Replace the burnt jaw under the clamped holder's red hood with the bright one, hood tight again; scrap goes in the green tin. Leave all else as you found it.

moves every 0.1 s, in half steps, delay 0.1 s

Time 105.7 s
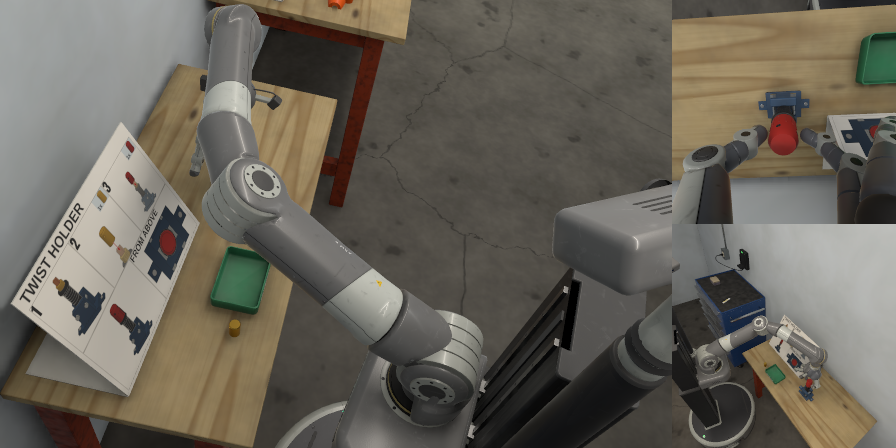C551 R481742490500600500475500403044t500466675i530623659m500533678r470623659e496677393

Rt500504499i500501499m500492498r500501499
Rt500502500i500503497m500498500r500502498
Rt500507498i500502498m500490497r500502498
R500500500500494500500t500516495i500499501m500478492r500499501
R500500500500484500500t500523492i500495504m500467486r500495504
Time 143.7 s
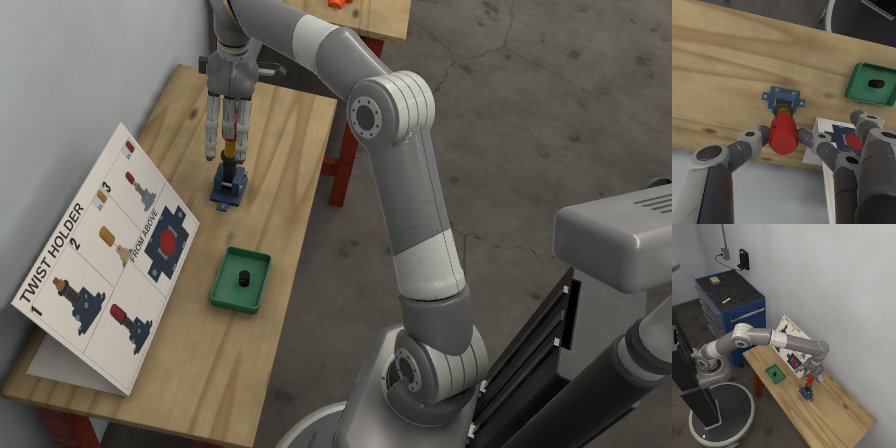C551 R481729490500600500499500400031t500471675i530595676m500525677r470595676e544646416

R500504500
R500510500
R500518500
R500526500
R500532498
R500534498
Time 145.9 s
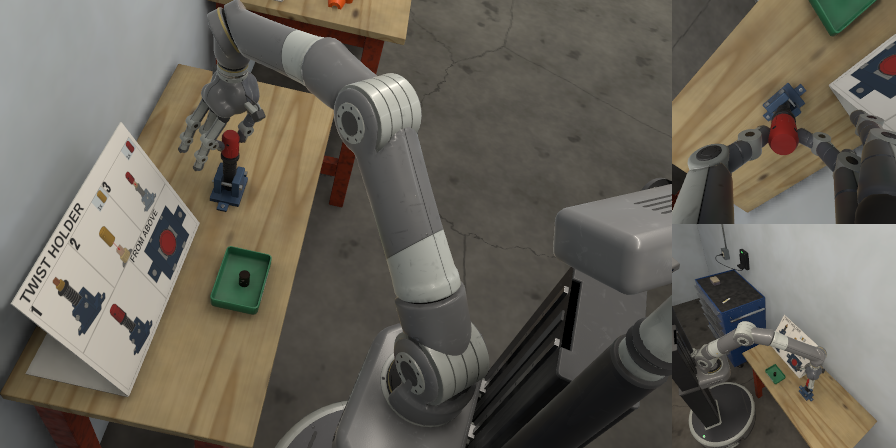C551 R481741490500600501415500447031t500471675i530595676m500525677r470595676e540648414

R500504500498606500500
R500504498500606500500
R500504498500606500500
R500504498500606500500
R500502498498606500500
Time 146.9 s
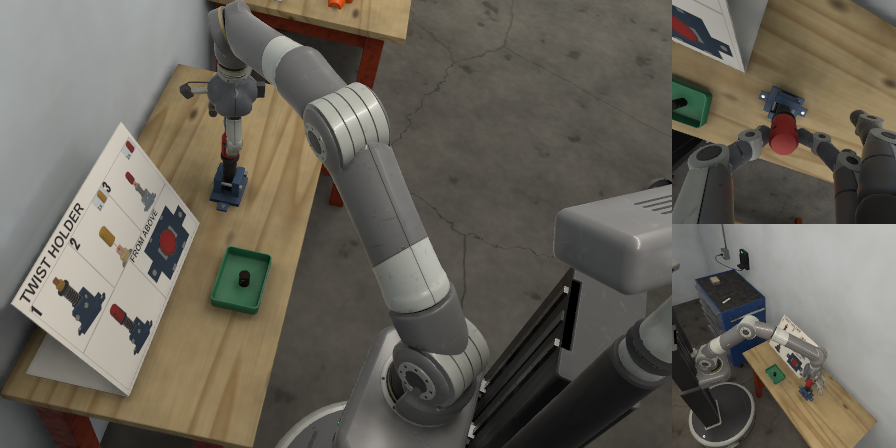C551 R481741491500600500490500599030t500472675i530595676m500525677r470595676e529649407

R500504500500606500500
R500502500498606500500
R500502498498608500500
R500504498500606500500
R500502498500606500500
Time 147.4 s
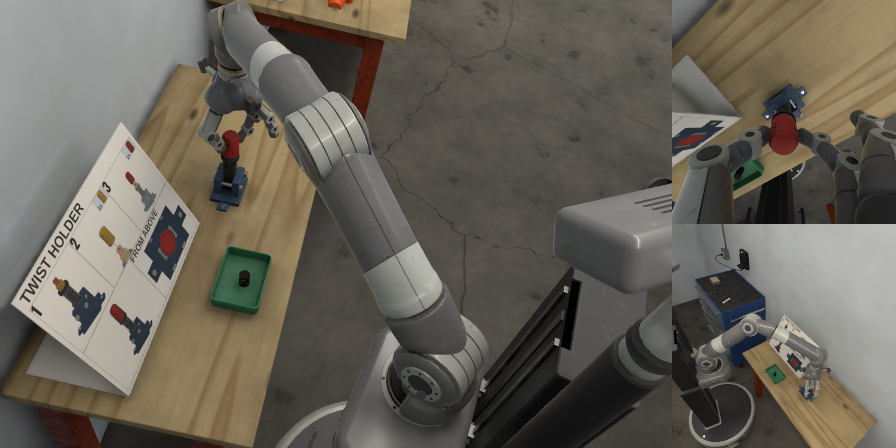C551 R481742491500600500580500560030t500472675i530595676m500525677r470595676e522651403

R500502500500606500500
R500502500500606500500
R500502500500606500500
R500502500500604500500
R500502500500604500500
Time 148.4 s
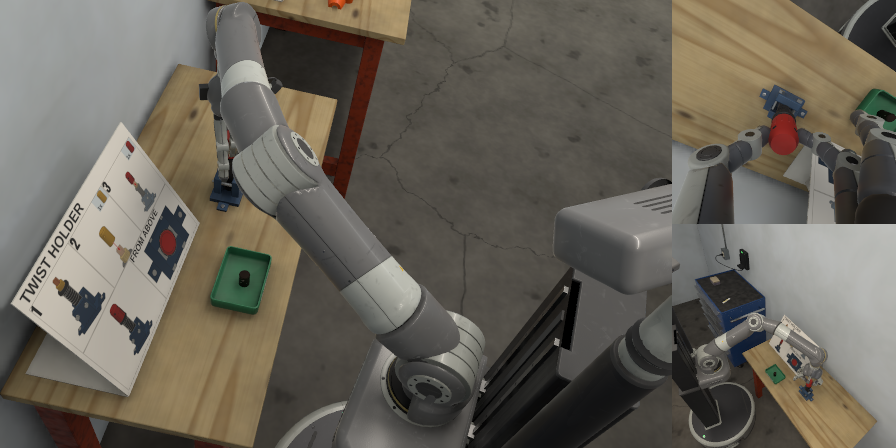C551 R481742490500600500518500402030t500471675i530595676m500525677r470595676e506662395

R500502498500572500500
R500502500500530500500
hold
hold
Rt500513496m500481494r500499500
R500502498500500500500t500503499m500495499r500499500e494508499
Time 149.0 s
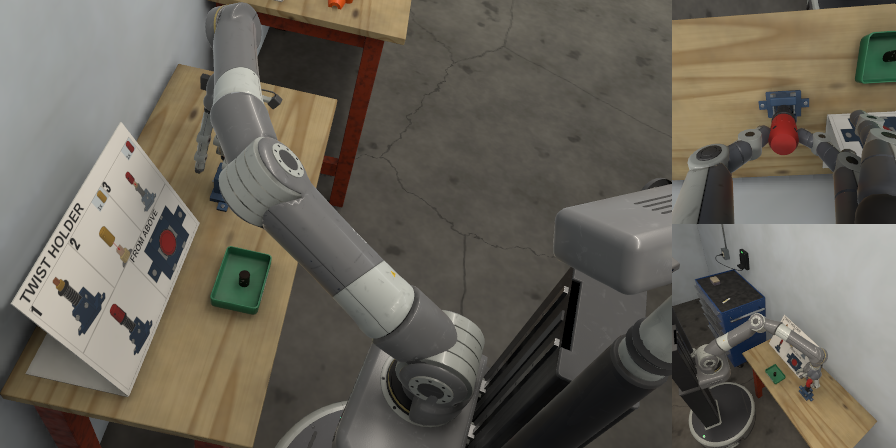C551 R481742490500600500474500403030t500472675i530595676m500525677r470595676e502667394

Rt500499500m500501500r500501500e490514497
R500502500500490500500t500498500m500502500r500501500
R500502500500452500500t500497500m500503500
R502502500500414500500
R500500500500402500500t500498500m500502500
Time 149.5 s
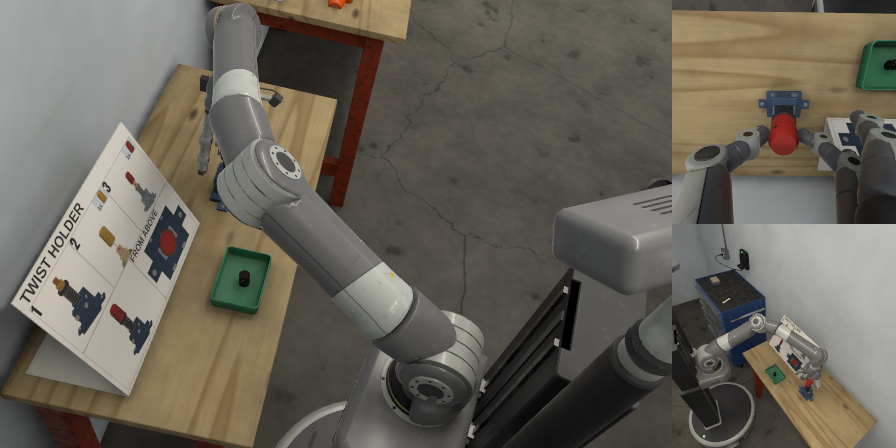C551 R481742490500600500489500401036t500469675i530595676m500528677r470596676e502667394

R500498500500404500500i500507497m500502500r500507497
R500498500500404500500t500499500i500518490m500503500r500516491
R500500500500398500500t500498501i500520488m500502501r500520487
R500500500500396500500i500518488m500502501r500517488
R500500500500396500500i500513490r500512490
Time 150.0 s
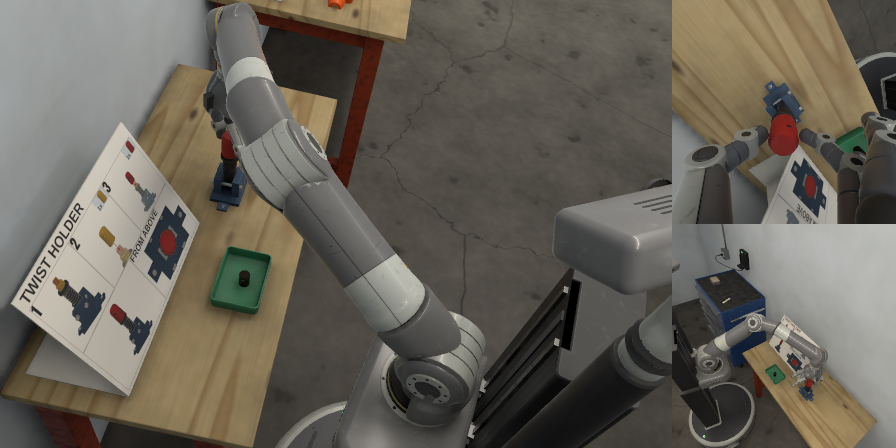C551 R481742490500600500575500434042t500466675i530609668m500531677r470609669e510659397

R500498500500396500500i500509493r500509493
R500498500500396500500i500506495r500506495
R500500500500396500500
R500500500500394500500
R500500500498396500500r500502498
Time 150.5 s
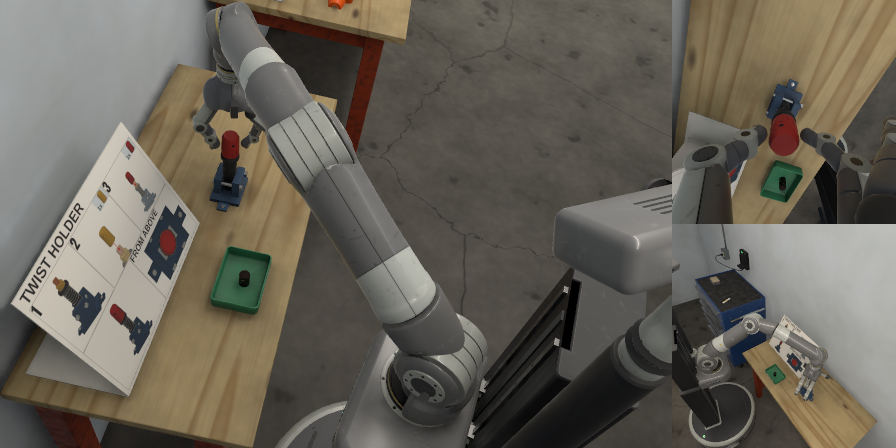C551 R481742491500600500596499529044t500465676i530624658m500533678r470623658e517653401

R500498500498396500500
R500500500500396502500r500504496
R500500498500396502500
R500500500500396500500
R500500500500396500500r500504496
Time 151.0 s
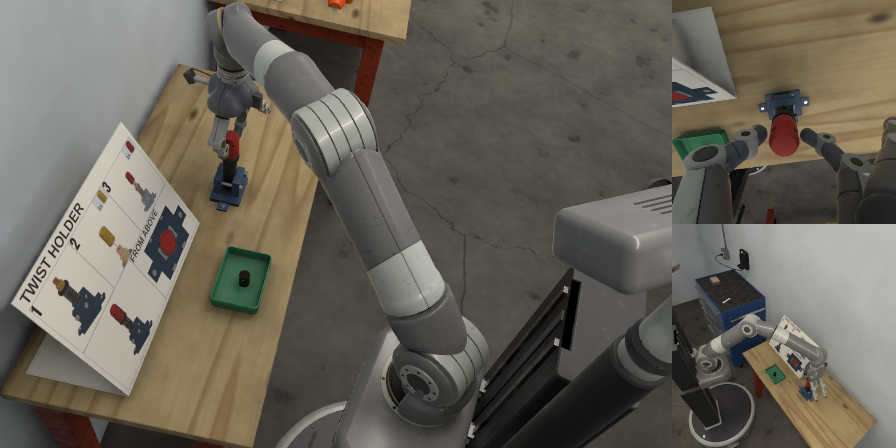C551 R481742490500600500525500597044t500465676i530624657m500533678r470622659e525650405

R500498500500396500500
R502498500500396500500
R500500500500394500500
R500502500500394500500
R500500500500396500500
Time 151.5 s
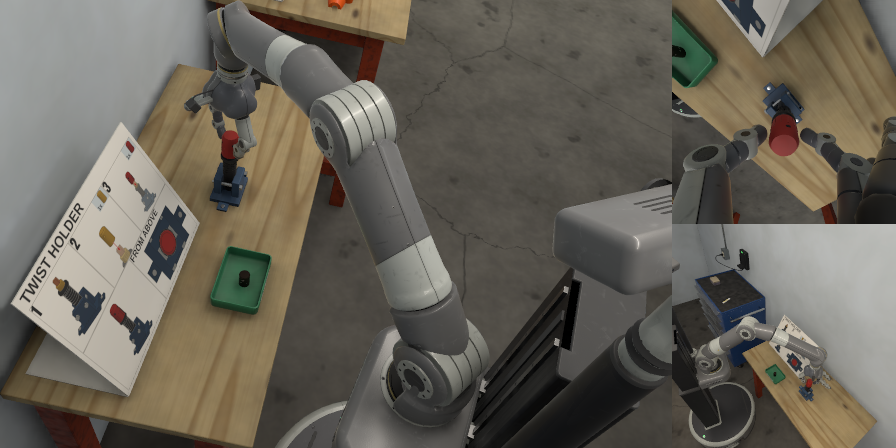C551 R481742490500600500430500572044t500465676i530624657m500533678r470622660e531648409

R500498500500396500500
R500498500500396500500
R502500500500396500500
R502500500500396500500
R500500498500400500500
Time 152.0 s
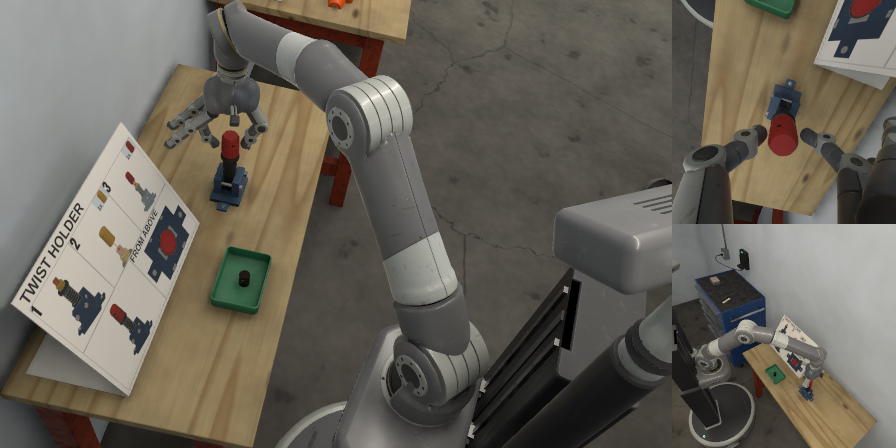C551 R481742490500600500402500479044t500465676i530624657m500533678r470622660e537648413

R498500498500402500500
R500500500500400500500
R502500502500400500500
R500500500500400500500
R500500500500420500500
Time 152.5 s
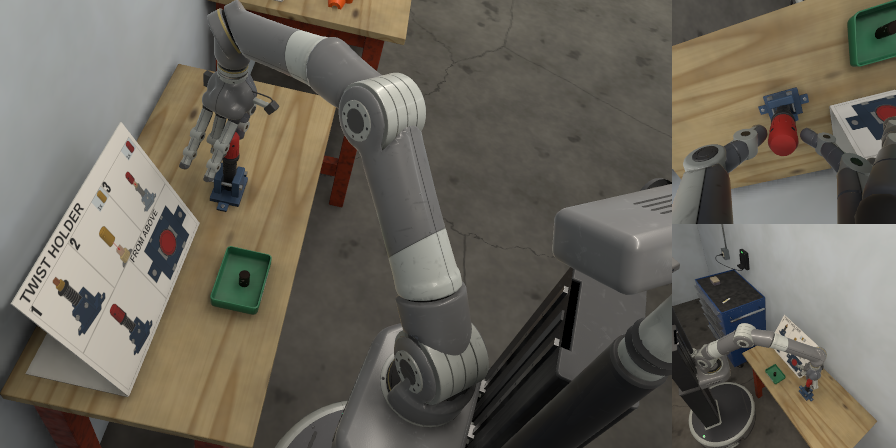C551 R481742490500600500463500407044t500465676i530624657m500533678r470622660e542648417

R500500500500462500500
R500500500500490500500
hold
hold
R500500500500504500500t500508500m500492500r500503497
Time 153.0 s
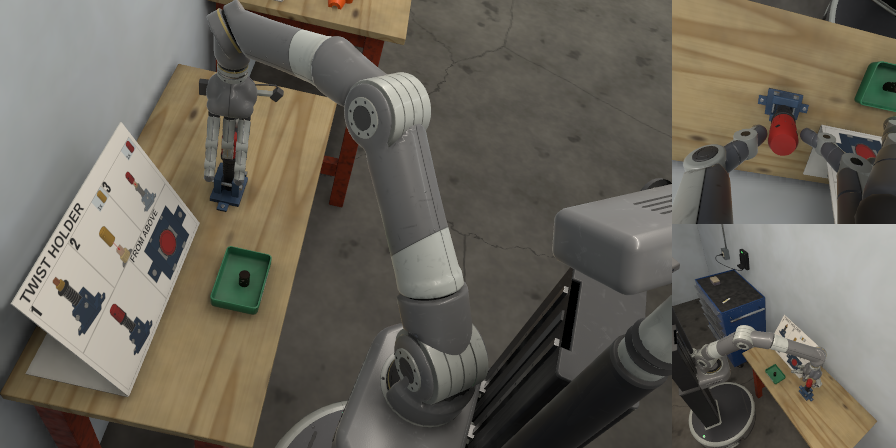C551 R481742490500600500500500400044t500465676i530624657m500533678r470622660e544649418

Rt500502499m500496499
Rt500509498i500496504m500486496r500500499
Rt500501500i500501500m500495500r500503497
R500500500500504500500t500504499i500499500m500494499
R500500500500516500500t500512497i500498502m500483495r500502498
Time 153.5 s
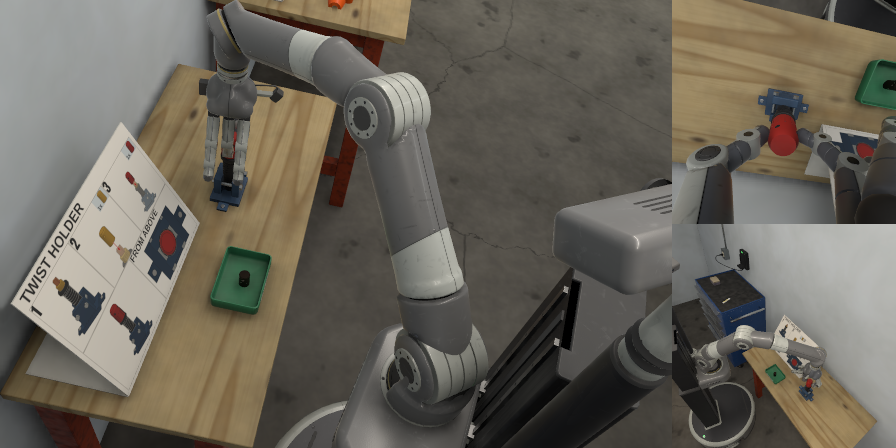C551 R481742490500600500498500400034t500469675i530623658m500527677r470619662e544649418

R500500500500550500500t500520493i500494505m500472488r500497502
R500500500500584500500t500520493i500493506m500470487r500494505
R500500500500600500500t500521493i500492506m500469487r500495504
R500500500500604500500i500494505r500496502
R500500500500604500500i500495503r500497502
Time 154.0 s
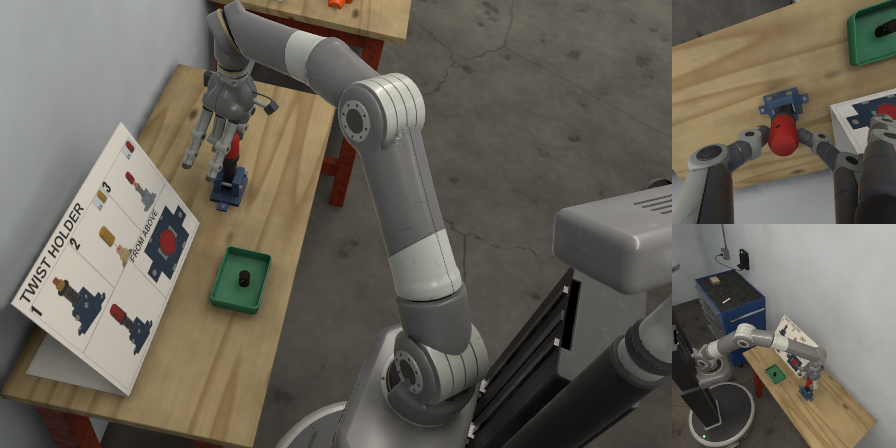C551 R481742490500600500445500417031t500471675i530614666m500525677r470612667e541648416

R500500500500604500500i500496503r500497502
R500500500500604498500r500494504
R500498500500604498500r500496503
R500500500500604500500
R500500500500604500500
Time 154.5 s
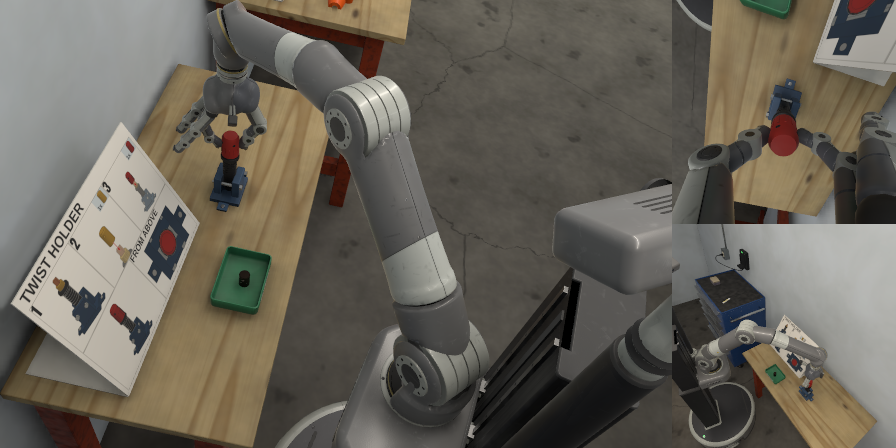C551 R481742491500600500400500502031t500471675i530607671m500525677r470606672e535648412

R500498500500604500500r500502499
R500500500500604500500
R500500500500604500500
R500500500500604498500
R500500498500604498500
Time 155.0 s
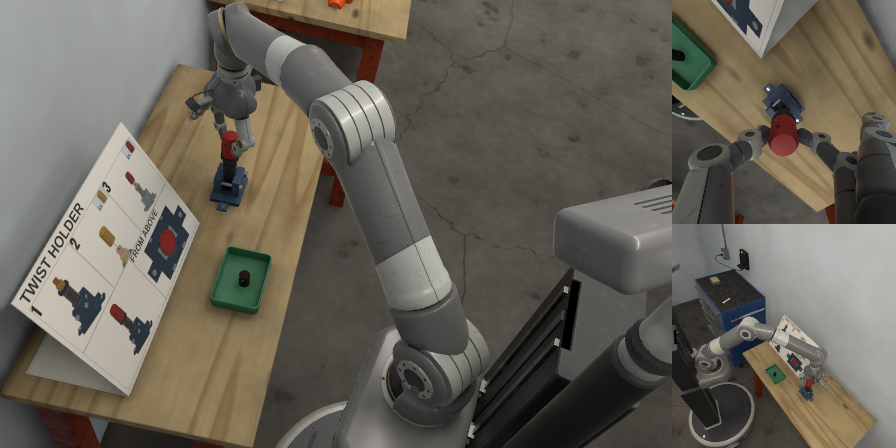C551 R481742491500600500449500586031t500471675i530608671m500525677r470606671e530649409

R500498498500604500500
R500498498500604500500
R500500500500604500500
R500500500500604500500
R500498498500604500500
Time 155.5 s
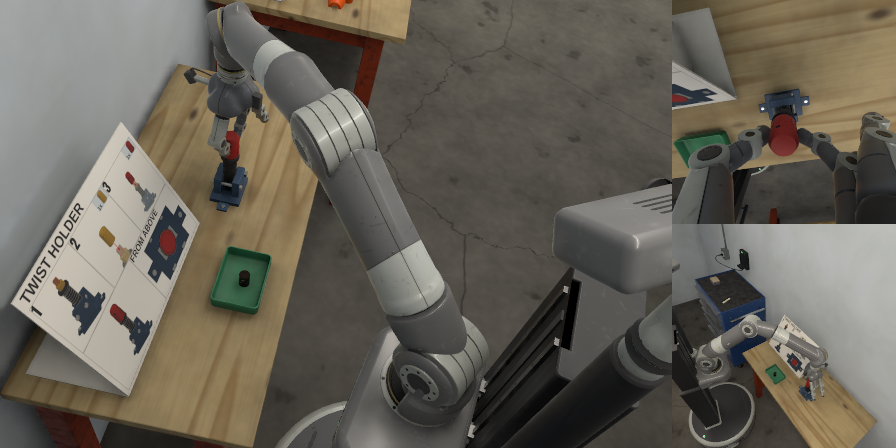C551 R481742491500600500546500589031t500471675i530608671m500525677r470606671e524651405

R500498498500604500500
R500500498500604500500
R500500498500604500500
R500498498500604500500
R500498498500604500500
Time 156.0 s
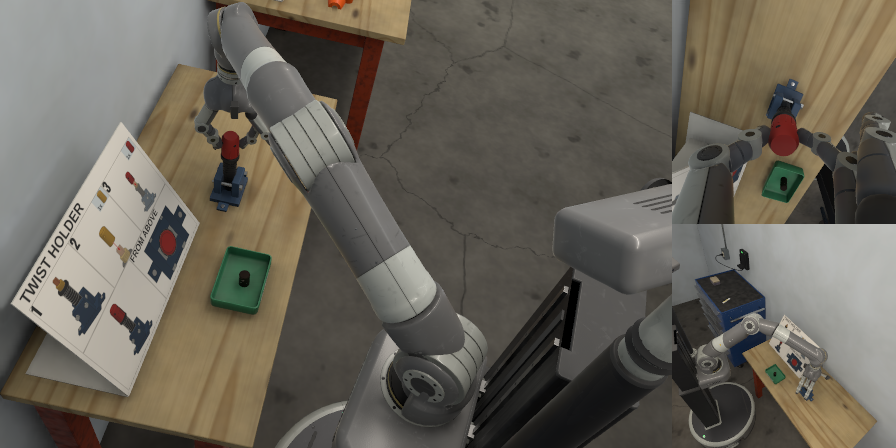C551 R481743491500600500600500508031t500471675i530608671m500526677r470606671e516654400

R500498500500604500500
R500500498500604500500
R500498498500604500500
R500498498500604500500
R500500500500604500500
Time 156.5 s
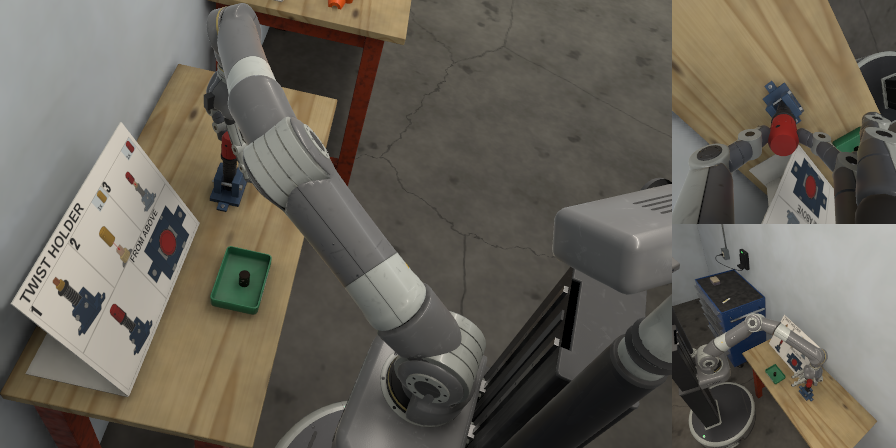C551 R481743490500600500560500420031t500471675i530608671m500525677r470606671e509660396

R500498500500604498500
R500498500500598498500
R500498498500564500500
hold
R500498500500502500500
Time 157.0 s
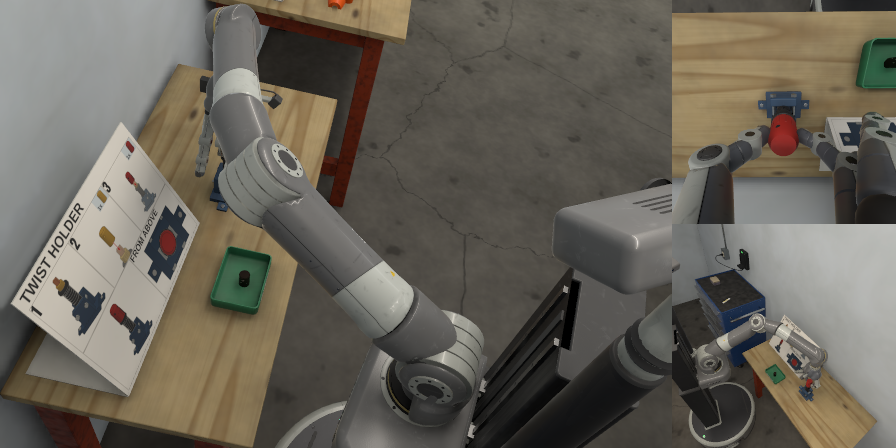C551 R481743490500600500476500403031t500471675i530608671m500525677r470606671e502668394

hold
Rt500516495m500475491
R500498500500500500500t500506498m500490497r500501500
R500498500500502500500t500499500m500501500e492510497
Rt500498500m500502500e487516496
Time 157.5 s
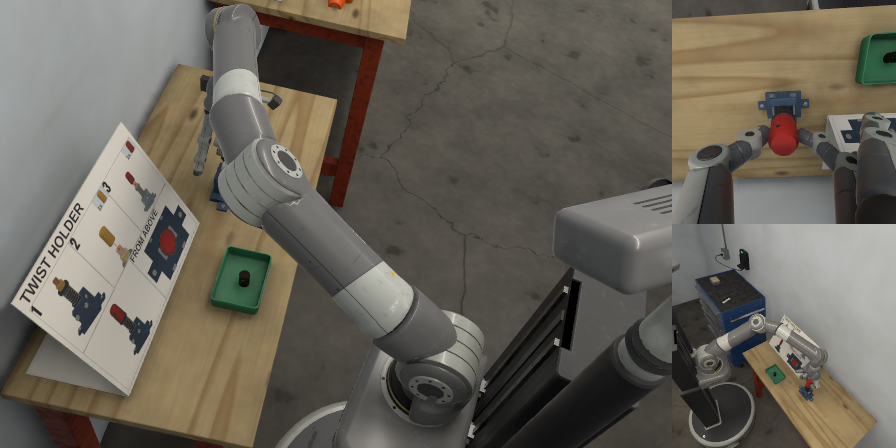C551 R481743490500600500475500403032t500470675i530608671m500526678r470606672e501668394

R500500498500494500500t500497500m500502500r500500501
R500500498500458500500t500496500m500503500r500500501
R500500500500418500500r500499501
R502500502500406500500
R502500502500408500500i500508494m500502500r500510493
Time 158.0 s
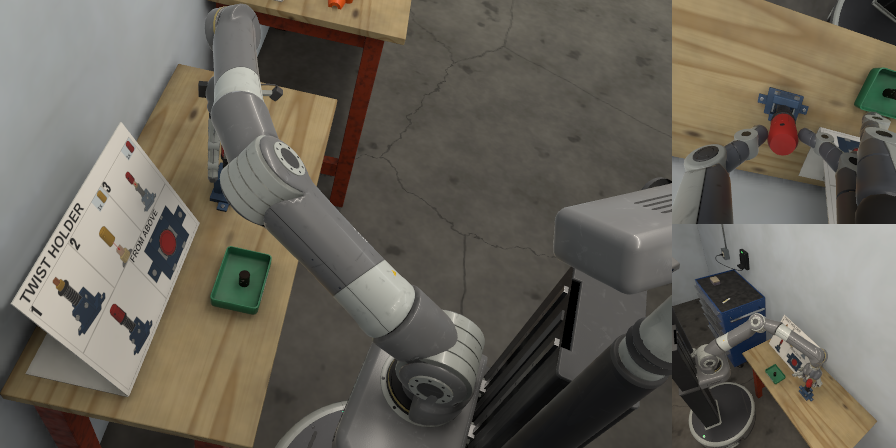C551 R481743490500600500516500401041t500466676i530608671m500530678r470606672e502667394

R500498500500406500500i500507495m500502500r500510493
R500498498500402500500i500513490m500502500
R500498500500398500500i500510492r500508494
R500500500500398502500i500506495r500506495
R500500502500398502500i500506495
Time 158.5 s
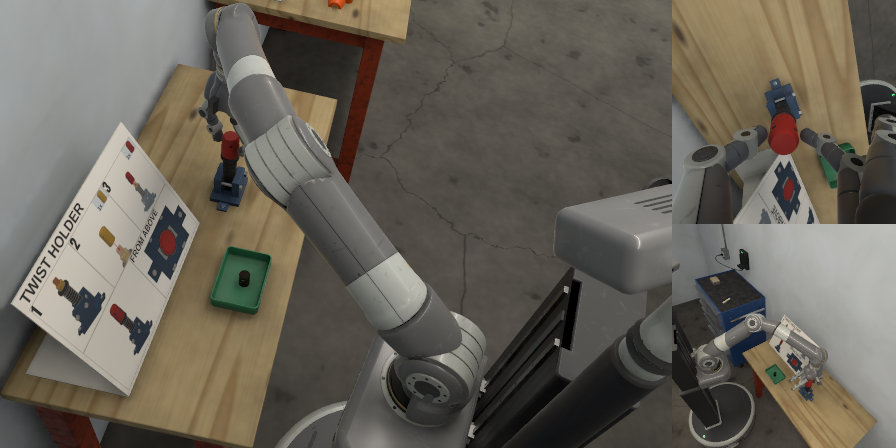C551 R481742490500600500589500455044t500465676i530619662m500533678r470617664e510659397

R502500500500398500500r500505496
R500498500500398500500
R500500500500396500500i500502498r500505496
R500500500500396500500r500504497
R500500500500398500500
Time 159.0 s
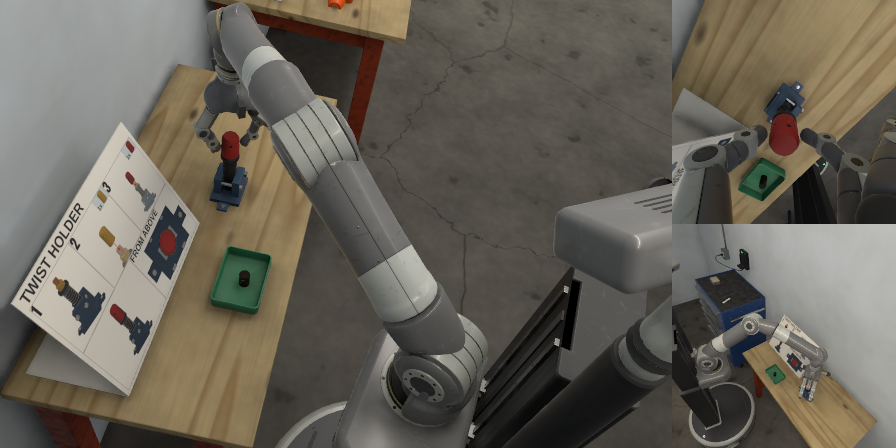C551 R481743490500600500586500551044t500465676i530624657m500533678r470623659e518653401

R500498500500398500500
R500498500500398500500
R500498500500398500500
R500500498498398500500
R500500500498398500500
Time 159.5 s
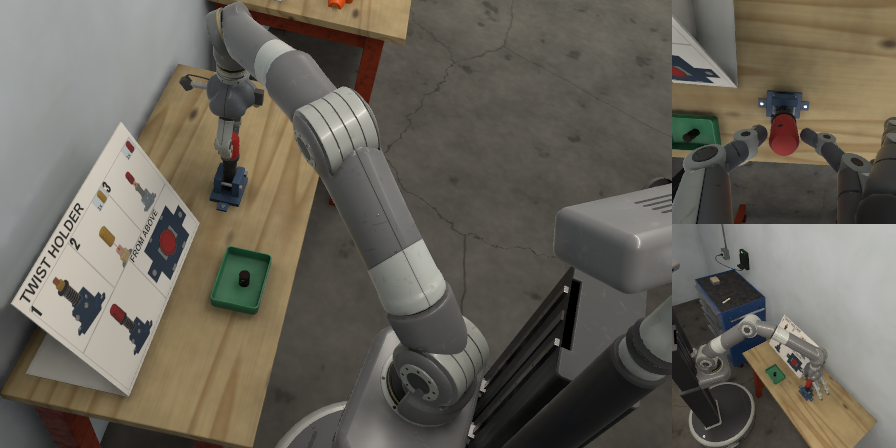C551 R481742490500600500503500600044t500465676i530625657m500533678r470625657e525650405

R500500500500398500500
R500500500500398500500
R500500498500398500500
R500500500500398500500
R500500500500398500500
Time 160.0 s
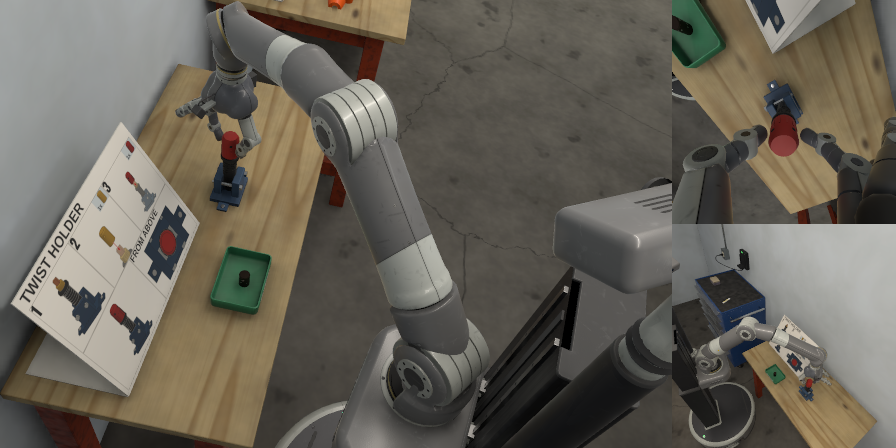C551 R481743490500600500418500557044t500465676i530625657m500533678r470625657e531648409

R500500500500398500500
R502500500500398500500
R502498500500398500500
R500498500500398500500
R498500500500398500500
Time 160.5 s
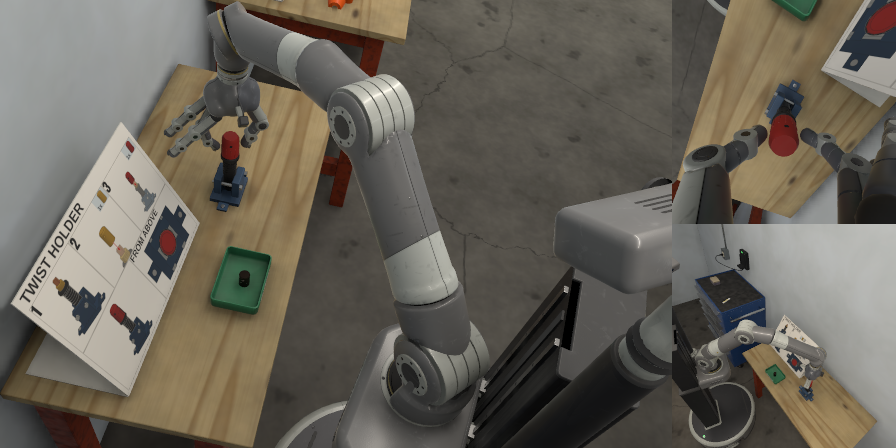C551 R481742490500600500408500462044t500465676i530625657m500533678r470625657e537648413

R500500500500396500500
R500500500500396500500
R500500500500398500500
R500500500500426500500
R500500500500470500500
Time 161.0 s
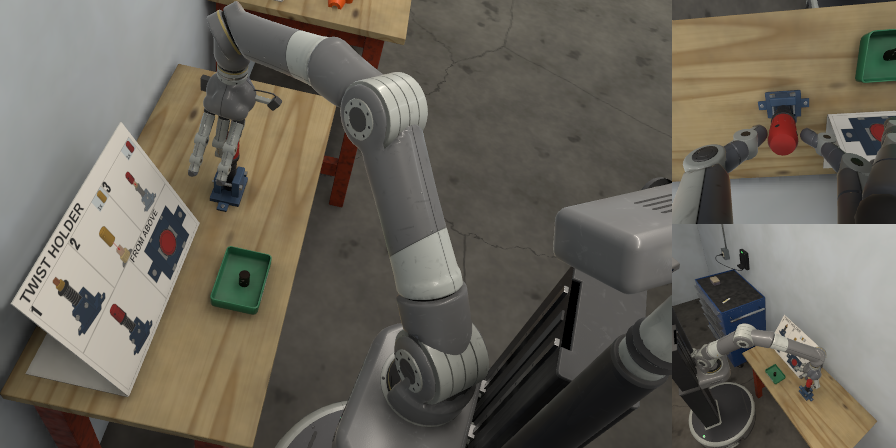C551 R481742490500600500480500402044t500465676i530625657m500533678r470625657e542648417

hold
R500500500
R502500500500500500500
Rt500509500m500491500
R500500500500502500500t500502500i500499501m500496500
Rt500509498i500495504m500486496r500495504
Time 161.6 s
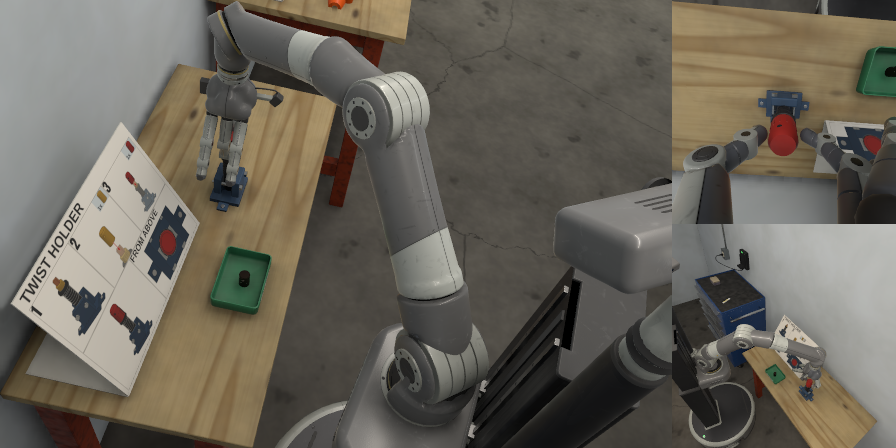C551 R481742490500600500487500401041t500467676i530625657m500531678r470625657e543648417

Rt500499500i500499500m500495500r500501500
R500500500500502500500t500504499m500495499r500501500
R500498500500508500500t500511497i500497503m500484495r500496503
R500500500500536500500t500520494m500473489r500493506
R500500500500574500500t500521493i500492506m500470488r500490508
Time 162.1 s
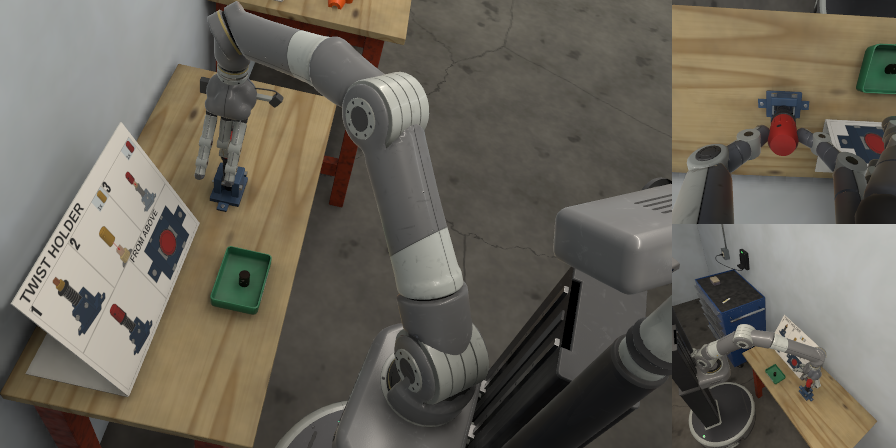C551 R481743490500600500483500401032t500470675i530623658m500526678r470624658e543648417

R500498500500596500500t500521493i500492506m500469488r500494505
R498498500500602500500i500492506m500469487r500496503
R500500500500602500500i500492505r500498501
R500500500500602500500i500492505r500498501
R500498500500602500500i500492505r500498501
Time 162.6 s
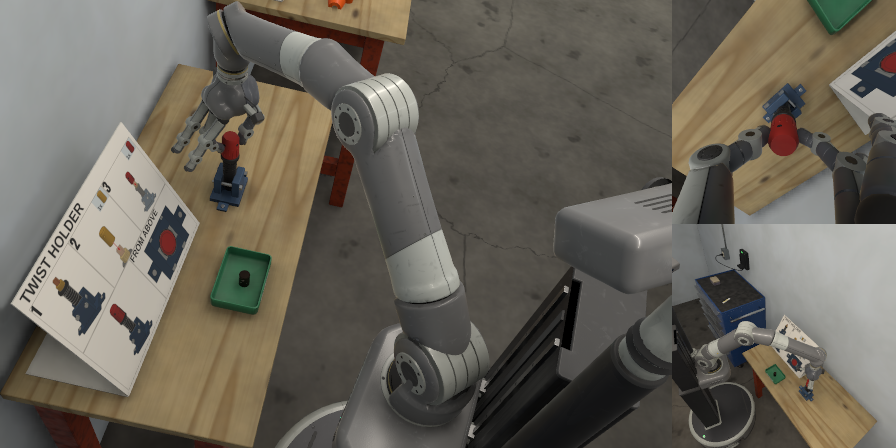C551 R481743490500600500414500449030t500472675i530611667m500525677r470610669e538648414

R500498500500602500500i500492505r500495503
R500500500500602500500i500492505r500494503
R500500500500602500500i500493504r500495503
R500498500500602500500r500496502
R500498500500602500500r500495502
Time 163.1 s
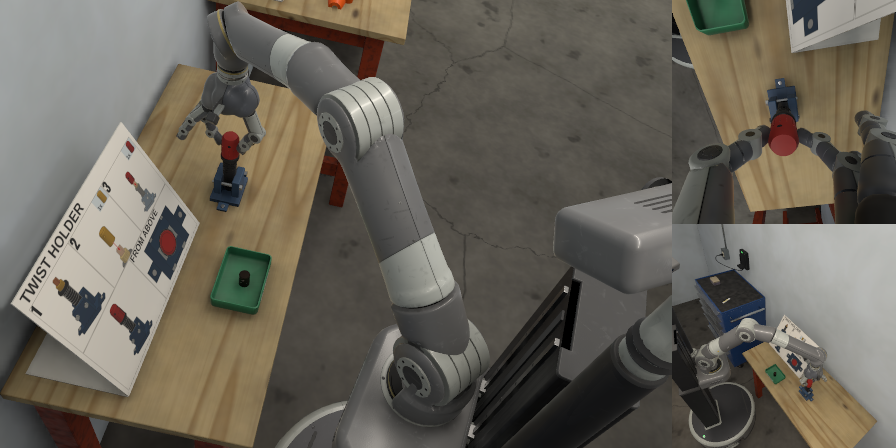C551 R481743491500600500410500544030t500472675i530599675m500525677r470603673e533648410

R500500500500602500500
R500500500500602500500r500496502
R500498500500602500500r500496502
R500498500500602500500
R500498500500602500500
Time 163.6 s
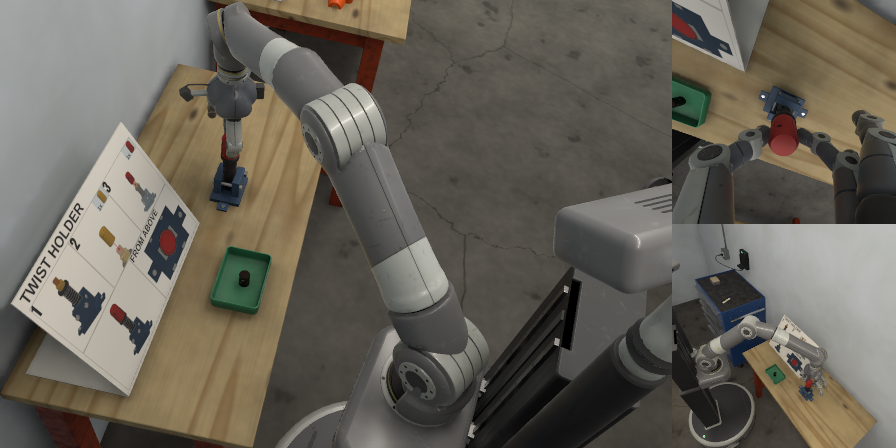C551 R481743491500600500488500599030t500472675i530597676m500525677r470597676e527649407

R500498498500602500500
R500498498500602500500
R500498498500602500500
R500498498500602500500
R500498498500602500500
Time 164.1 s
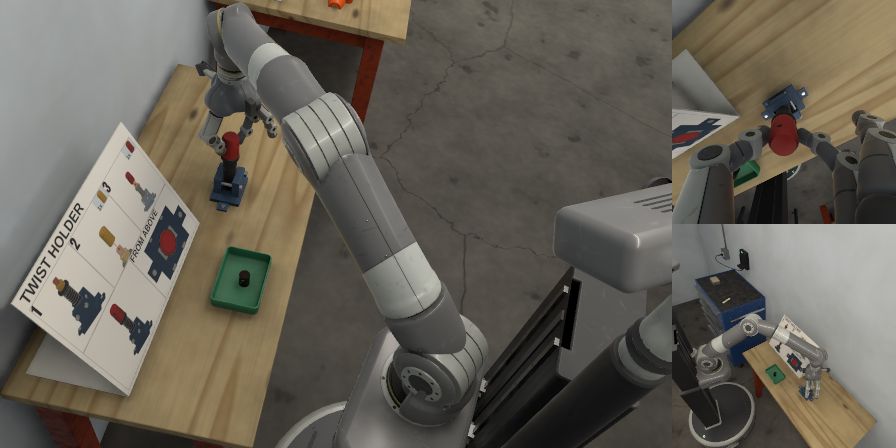C551 R481743491500600500576500565030t500472675i530597676m500525677r470595676e520652403

R500498498500602500500
R500498498500602500500
R500498498500602500500
R500498498500602500500
R500498498500600500500
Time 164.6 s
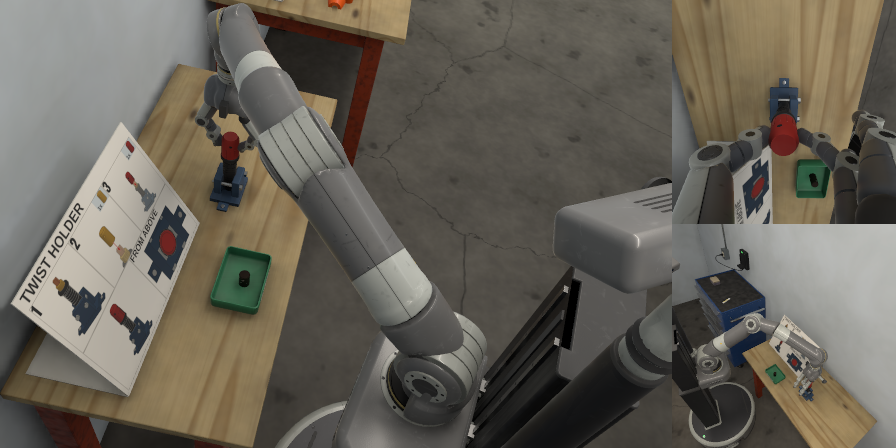C551 R481743491500600500596500471030t500472675i530597676m500525677r470595676e513656399

R500498498500600500500
R500498498500586500500
R500498500500564500500
R500498500500544500500
R500498498500532500500
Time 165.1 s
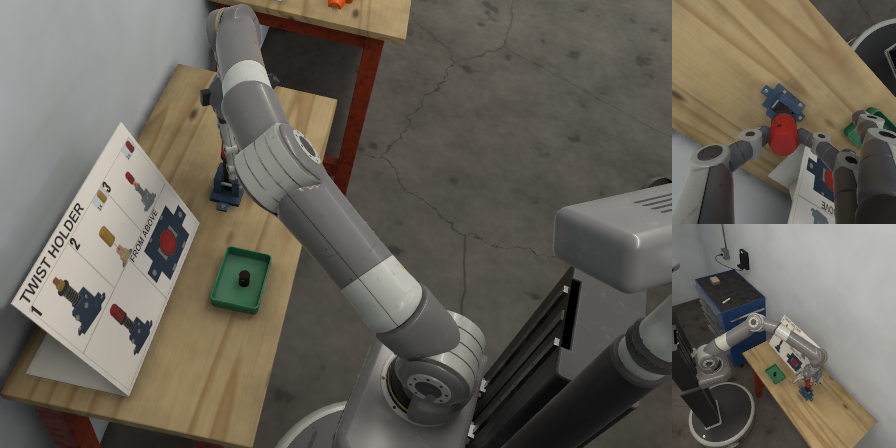C551 R481743490500600500542500409030t500472675i530597676m500525677r470595676e506662396

R500498498500528500500
R500498500500528500500
R500498500500524500500
R500500500500496500500
hold
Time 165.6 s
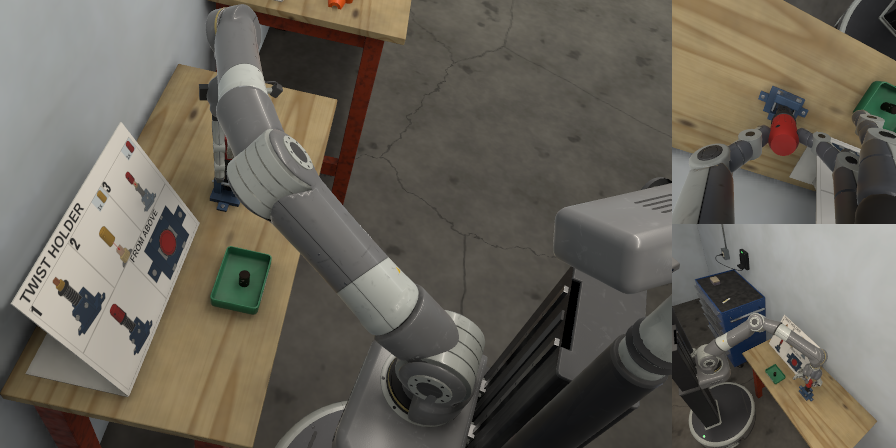C551 R481743490500600500518500402031t500471675i530597676m500526678r470595676e504664395

hold
hold
hold
R500500500500504500500t500516494m500475490
Rt500506498m500490497
Rt500499500m500501500
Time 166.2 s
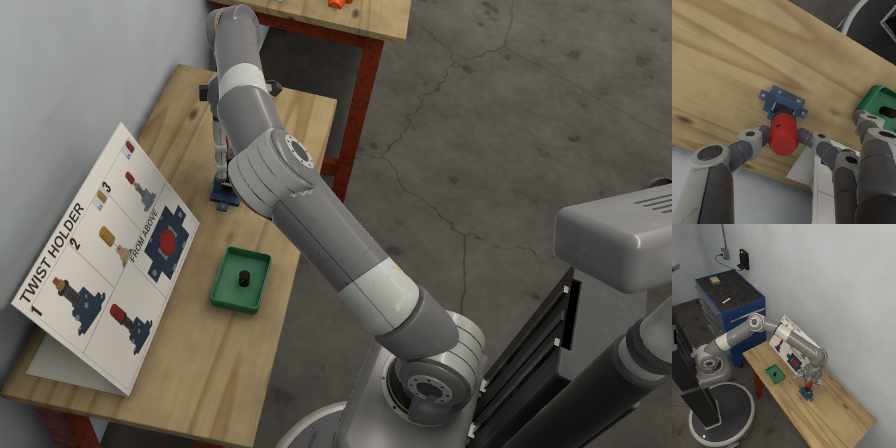C551 R481743490500600500523500403031t500471675i530597676m500526678r470595676e505664395

R500496500t500498500m500502500
R500486500t500497500m500503500
R502470500t500496500m500503500
R502450498t500489500i500512493m500512500r500513493
R502436500t500482500i500520488m500519500r500519489
R506430499t500482500i500520487m500519500r500523485
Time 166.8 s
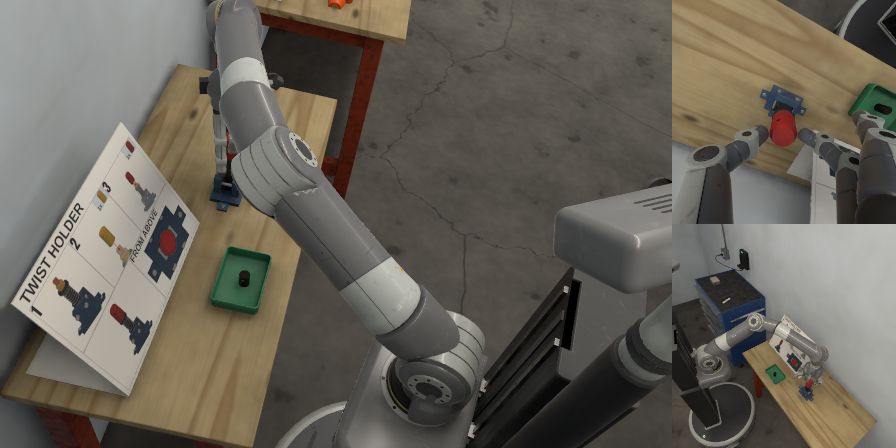C551 R481737490500600500522500403043t500465676i530599675m500532678r470597675e506662395

R514430498500500500500i500513490m500512500r500516489
R528434496i500506495r500511491
R541442492i500508493r500506495
R557452490i500508493r500504497
R563462489i500505496
